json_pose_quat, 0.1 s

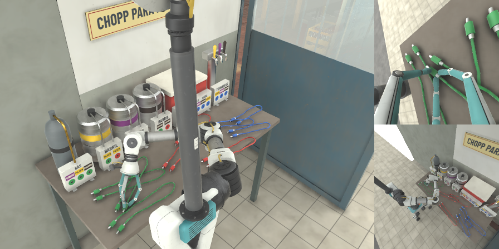R 455 -28 814, -28 44 -85, 46 -72 -52, 17, tips 0 -23 199, 10 5 199, -10 5 199. Base. Camera -385 424 1973, 56 -56 -61, -70 -71 1
{"arm": {"position": [0.455, -0.028, 0.814], "rotation": [0.261, -0.923, -0.272, 0.075], "gripper": 0.017, "thumb": [0.000, -0.023, 0.199], "index": [0.010, 0.005, 0.199], "middle": [-0.010, 0.005, 0.199]}, "base": [0.000, 0.000, 0.000]}

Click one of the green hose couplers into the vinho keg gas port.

{"arm": {"position": [0.454, -0.029, 0.810], "rotation": [0.257, -0.924, -0.272, 0.075], "gripper": 0.003, "thumb": [0.000, -0.016, 0.198], "index": [0.003, 0.001, 0.197], "middle": [-0.002, 0.001, 0.197]}}
